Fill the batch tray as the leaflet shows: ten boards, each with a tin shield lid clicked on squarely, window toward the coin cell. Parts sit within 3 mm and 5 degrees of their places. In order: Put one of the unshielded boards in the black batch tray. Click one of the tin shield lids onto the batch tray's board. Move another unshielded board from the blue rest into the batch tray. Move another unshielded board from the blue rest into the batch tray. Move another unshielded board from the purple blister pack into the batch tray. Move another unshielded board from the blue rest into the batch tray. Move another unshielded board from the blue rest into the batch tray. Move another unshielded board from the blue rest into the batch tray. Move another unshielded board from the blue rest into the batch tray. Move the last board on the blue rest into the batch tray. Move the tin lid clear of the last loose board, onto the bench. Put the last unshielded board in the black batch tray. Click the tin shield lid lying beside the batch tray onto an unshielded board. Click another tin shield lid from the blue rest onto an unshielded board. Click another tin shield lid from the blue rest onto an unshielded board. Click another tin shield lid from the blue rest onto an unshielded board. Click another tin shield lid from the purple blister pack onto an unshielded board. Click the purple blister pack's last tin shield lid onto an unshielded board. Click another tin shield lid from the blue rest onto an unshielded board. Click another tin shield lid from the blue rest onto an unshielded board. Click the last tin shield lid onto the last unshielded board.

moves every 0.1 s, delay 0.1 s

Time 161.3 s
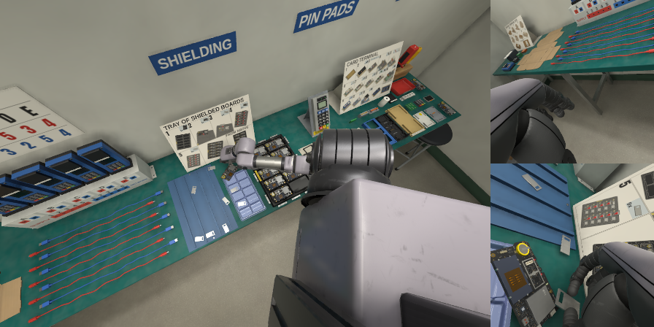C565 R479717353510599513401508514005t515531609i522559610m505544565r488541558l473539553e568642313 L442675158500600500597500475096t515512623i526395624m505394625r484394622l460398603e536617109 E424566

R506495500501507501500
R511496500503511501500
R515498500504515501500
R517500499505517501500
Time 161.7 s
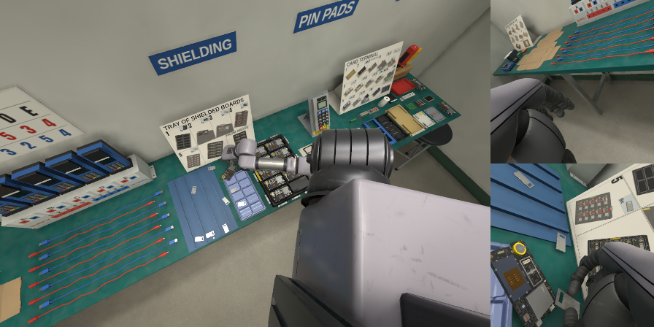C565 R483715353511598514404507526006t515531609i522559610m505545564r488542557l472539552e573642309 L442675158500600500597500475096t515512623i526395624m505394625r484394622l460398603e536617109 E424566

R517501499505518501500
R517503499505518501500
R517505500505517502500
R517508500505517502500
